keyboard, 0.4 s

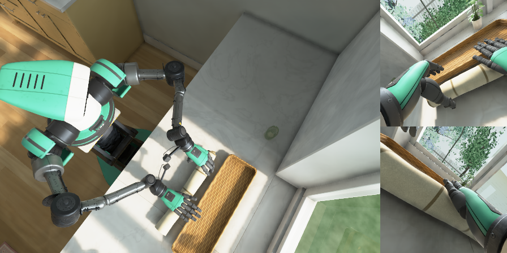R -45 1164 54, 42 87 -26, 72 -49 -49, 28, tips 56 104 75, 27 143 97, 4 150 106, -18 145 98, -40 123 85. L 17 1059 211, 6 98 -17, -84 14 53, 94, tips 15 7 124, 21 -102 126, 4 -101 125, -12 -101 121, -28 -98 106. Base. Camera 2082, -2 93 36, 100 2 0

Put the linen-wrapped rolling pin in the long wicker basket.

R> middle 0 0 -1 L> d6 f62 s4 i2 e1 j3 x1
